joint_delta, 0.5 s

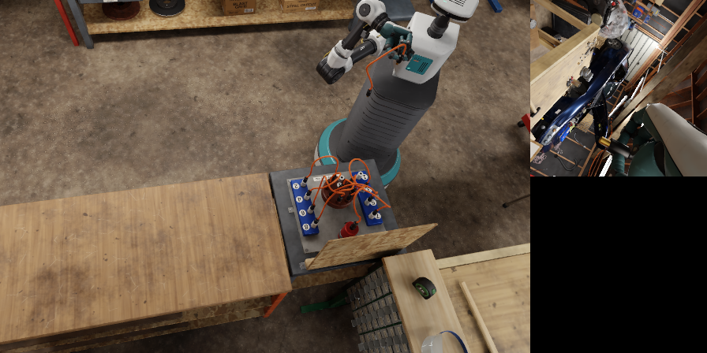R joints 85 34 125 91 -90 -58, 431 -150 1400, 93 34 -15, -34 94 0, 2, tips 17 35 105, 19 59 107, 7 45 63, -10 43 56, -22 41 51. Torso joints 272. Base. Camera 1536 -374 2387, -45 -6 -89, -32 94 10

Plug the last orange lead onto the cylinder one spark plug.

R502497501498497501498t504526484i508469471m500500500r500500500l501500500
